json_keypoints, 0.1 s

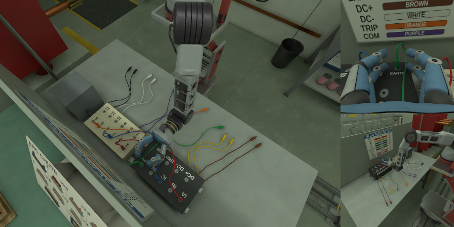R 805 331 148, 100 1 0, 1 -100 -3, 41, tips 19 -28 147, 18 28 147, -18 29 147, -18 -31 147. Base. Camera 862 500 830, -36 -28 -89, -64 77 1
{"arm": {"points": [685.1, 329.2, 147.9, 804.7, 361.2, 149.3, 805.5, 300.6, 147.2], "thumb": [18.7, -28.4, 146.8], "index": [18.4, 28.2, 146.8], "middle": [-18.4, 29.2, 146.7], "ring": [-18.4, -30.6, 146.8]}, "base": [0.0, 0.0, 0.000]}

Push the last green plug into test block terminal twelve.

{"arm": {"points": [659.8, 325.7, 155.4, 778.0, 362.4, 152.3, 781.3, 302.0, 154.8], "thumb": [18.7, -28.8, 146.2], "index": [18.4, 28.8, 146.4], "middle": [-18.4, 28.3, 146.8], "ring": [-18.4, -28.4, 146.7]}}
